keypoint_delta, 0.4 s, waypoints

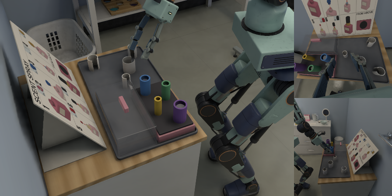R -44 655 921, -48 80 -37, -62 0 79, 60. Camera 803, -2 69 72, 100 3 0

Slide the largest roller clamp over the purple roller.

R467541549476500512498500527
